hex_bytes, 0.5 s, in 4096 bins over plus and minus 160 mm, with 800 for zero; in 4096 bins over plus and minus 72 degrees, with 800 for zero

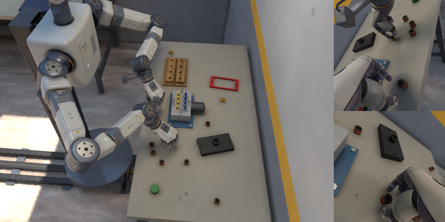R 12 1124 741, 0 100 0, 94 0 -34, 20, tips 15 22 124, 15 71 125, 6 43 74, -10 40 66, -21 39 60. L -63 1094 925, 0 100 0, -64 0 76, 19, tips 15 -23 124, 15 -70 125, 6 -43 74, -10 -40 66, -22 -39 60. Base. Camera 1144, 0 77 63, 100 0 0

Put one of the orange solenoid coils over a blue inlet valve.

800800800803809800E7880185880380B77C80680080080080080080080080080088E786914800800800CA28008008008007E2805800800800800800800800800800800800800
